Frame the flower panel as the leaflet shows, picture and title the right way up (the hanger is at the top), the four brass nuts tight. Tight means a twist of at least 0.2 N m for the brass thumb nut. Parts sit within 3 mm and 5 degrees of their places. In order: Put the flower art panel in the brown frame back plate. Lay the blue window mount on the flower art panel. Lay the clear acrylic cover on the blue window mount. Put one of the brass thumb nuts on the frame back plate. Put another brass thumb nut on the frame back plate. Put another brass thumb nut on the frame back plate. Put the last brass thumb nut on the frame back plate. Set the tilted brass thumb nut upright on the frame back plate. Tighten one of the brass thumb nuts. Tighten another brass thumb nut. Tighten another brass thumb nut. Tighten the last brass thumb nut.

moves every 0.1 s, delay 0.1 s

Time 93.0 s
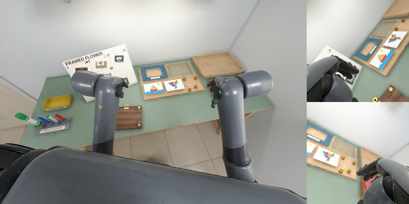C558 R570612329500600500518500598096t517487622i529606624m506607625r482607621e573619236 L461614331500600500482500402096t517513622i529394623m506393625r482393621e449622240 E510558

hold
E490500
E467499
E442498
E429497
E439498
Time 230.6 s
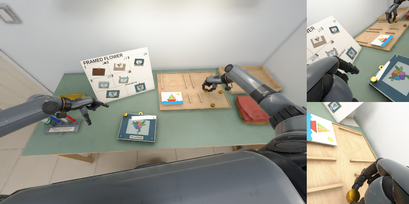C558 R595660378501600500428501570007t515529623i525563625m506544570r487540562e607583282 L429634319530594483449501414071t517513622i529395624m506456575r487459566e371551232 E491557

R453494476500498501500m500500497r500500497
R453497476500498501500
R454499476500497501500m500500497r500501498
R454500476
R454500476500498500500
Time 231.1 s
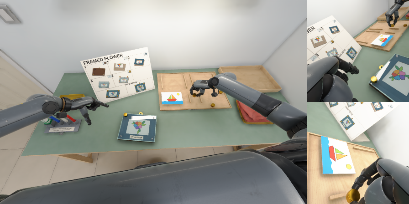C558 R570658366500600500425500567007t515529623i525563625m506544566r487541558e614580271 L429634319529594483449501414071t517513622i529395624m506456575r487459566e371551232 E491557

R454499476500498500500t504512497m500501498r500501499
R454500475500498501500
R454500476500497501500
R455500476
R455499477500498500500
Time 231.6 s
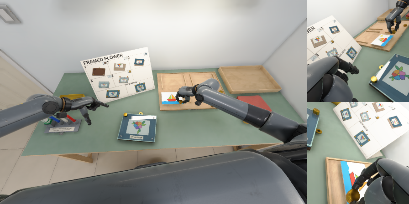C558 R545658352500600500423500563008t516529623i525564625m506545563r487542557e613585268 L429634319529594483449501414071t517513622i529395624m506456575r487459566e371551232 E491557

R454500476500498500500
R454499476500498500500
R455499476500498500500
R455500476501498500500
R456501477501498501500
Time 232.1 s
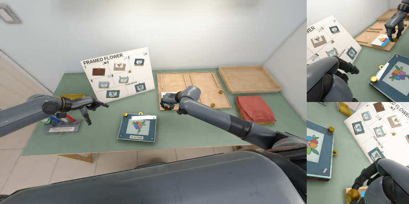C558 R519658340500600500420500560008t516529623i525564625m506545563r487542557e605596266 L429634319529594483449501414071t517513622i529395624m506456575r487459566e371551232 E491557

R458502478500498501500
R466502482500498500500
R477502488
R488501494
hold
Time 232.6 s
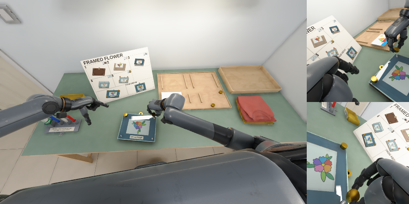C558 R501660330500600500419500558008t516529623i525564625m506545563r487542557e595606265 L429634319529594483449501414071t517513622i529395624m506456575r487459566e371551232 E491557

hold
hold
R501501500498500500500
R502503500497500500500
R502504501496500500500
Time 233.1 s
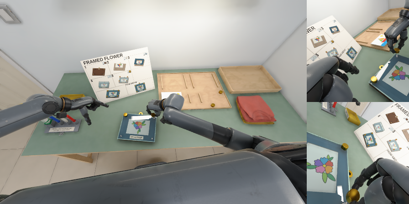C558 R501660330500600499419501558008t516529623i525564625m506545563r487542557e594606266 L429634319529594483449501414071t517513622i529395624m506456575r487459566e371551232 E491557

R503505500496500500500
R503505500496500500500
R502505500
R500505500
R500506500
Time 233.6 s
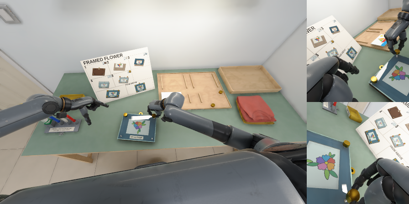C558 R502662330500600493419504558008t516529623i525564625m506545563r487542557e594606267 L429634319529594483449501414071t517513622i529395624m506456575r487459566e371551231 E491557

R500506500
R500505500
R500504500
R500504500
R500503500
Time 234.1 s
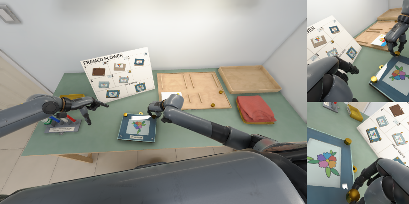C558 R502666330500600493419504558008t516529623i525564625m506545563r487542557e593606267 L429634319529594483449501414071t517513622i529395624m506456575r487459566e371551232 E491557

R500503500
R500503500
R500503500
R500503499
hold
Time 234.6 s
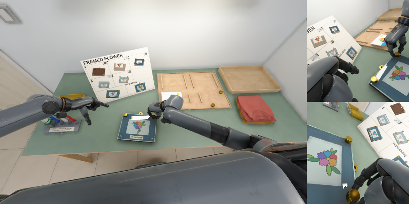C558 R502667330500600493419504558008t516529623i525563625m506545563r487542557e593607267 L429634319529594483449501414071t517513622i529395624m506456575r487459566e371551231 E491557

R500500500
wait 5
R500500499t502508498i499493498
R500501499t501502500i500498500
R500500499t500499500i500501500
R501497500t500498500i500501500
R506489501500498500500t500498500i500502500
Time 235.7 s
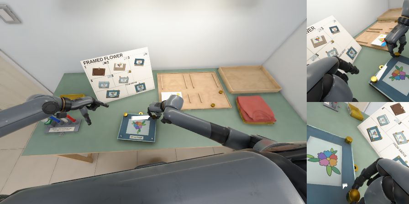C558 R502667330500600493419504558010t515528623i525565625m506545563r487542557e593607267 L429634319529594483449501414071t517513622i529395624m506456575r487459566e371551232 E491557

R512481503500497500500t500497500i500502500
R525481505500496500500t500494500i500504499m500499503r500499502
R537485508501493501500t501495500m500500506r500499505
R545490510501491501500t501496500m500501507r500499505
R549495511500491500500m500500506r500499506
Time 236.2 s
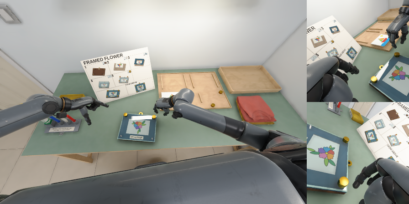C558 R513660332500600494415503552018t516523623i526570625m506544566r487541559e603599268 L429634319530594483449501414071t517513622i529395624m506456575r487459566e371551232 E491557

R551498512500491500500m500500505r500499505
R552500512501490501500m500499504
R551501512501490501500r500500502
R551501512500491500500
R552500512500491500500
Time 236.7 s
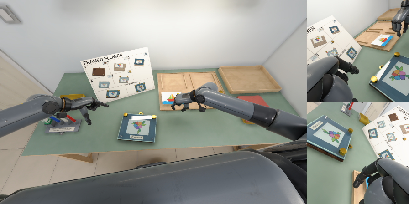C558 R543658339500600496406501535020t516521623i526572625m506544574r487540566e616580268 L429634319530594483449501414071t517513622i529395624m506456575r487459566e371551232 E491557

R552500512501490500500
R552501512501490500500
R551501511500490500500
R551501512500490500500
R551501513501491500500
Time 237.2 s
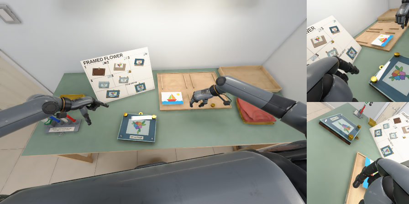C558 R569658345500600498402501520020t516521623i526572625m506544574r487540566e618574268 L429634319530594483449501414071t517513622i529395624m506456575r487459566e371551232 E491557

R551502512501491501500
R551503512501490500500
R549507512501491500500
R545509511500492499500
R533509508500494499500
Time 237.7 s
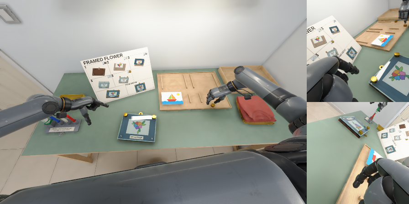C558 R597660351499600500400499502020t516521623i526572625m506544574r487540566e614577274 L429634319529594483449501414071t517513622i529395624m506456575r487459566e371551232 E491557

R521507506500496499500
R510504502
R503501500
hold
hold
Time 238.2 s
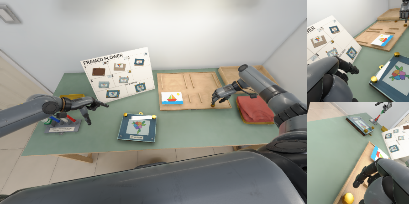C558 R607663353499600499400499496020t516521623i526572625m506544574r487540566e609580282 L429634319529594483449501414071t517513622i529395624m506456575r487459566e371551232 E491557

R497508502
R494516503501500499500
R494517502
R498514501
R499510500
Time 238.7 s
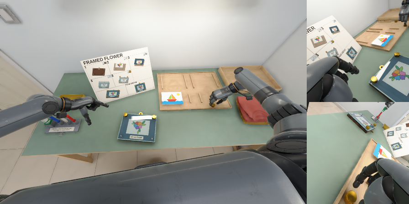C558 R606669354500600500400500496020t516521623i526572625m506544574r487540566e606582283 L429634318529594483449501414071t517513622i529395624m506456575r487459566e371551231 E491557

R500507500
R500504500
hold
hold
Rt501502500i500498500
R500501500t500508500i499493500
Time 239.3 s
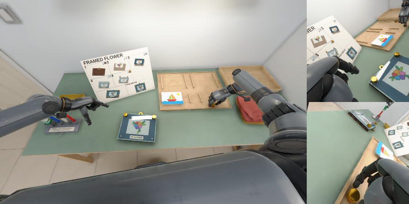C558 R606671354500600500400500495020t516521623i526572625m506544574r487540566e604584285 L429634319529594483449501414071t517513622i529395624m506456575r487459566e371551232 E491557

R500500500t500511500i499489500
R499496500t500505500i499494500
R495486498500501500500t501504499i500496499r500500499
R487476495500502500500t501509497i499492497m500500497r500500497e522486479
R476473490500503500500t501512496i499489496e526482474
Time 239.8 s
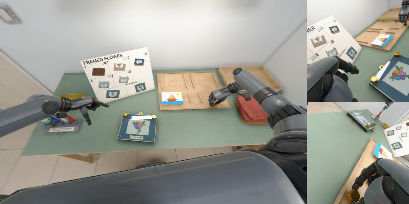C558 R604668353501600500400501497009t516528623i525564625m506544574r487540566e606583282 L429634318529594483449500414071t517513622i529395624m506456575r487459566e371551231 E491557

R466476486500504501500m500500497r500500497e523483473
R458483484500505501500t503511498i499489497m500500497r500500497e518486476
R454489484500506501500m500500497
R452495483500506501500m500500497r500500497
R451498483500506501500t503511497m500500497
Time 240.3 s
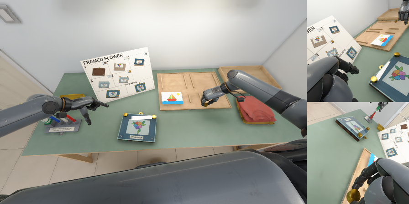C558 R583658346501600500400501506007t516530623i525564625m506544569r487540561e617574270 L429634319530594483449501414071t517513622i529395624m506456575r487459566e371551232 E491557

R451500482500506500500i499489496m500500497r500501497
R452500482500506500500
R452499482500506501500m500500497r500501498e501499498
R451499483500506501500
R451499483500506501500
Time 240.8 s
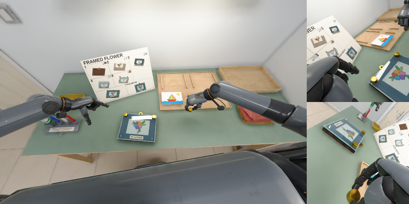C558 R557658337501600500401501517007t516530623i525563624m506544565r487541558e619573265 L429634319529594483449501414071t517513622i529395624m506456575r487459566e371551232 E491557

R452499483500506501500m500501499r500501499
R452499483500506500500
R452499483501506500500
R452499483501507501500
R452499483500507501500
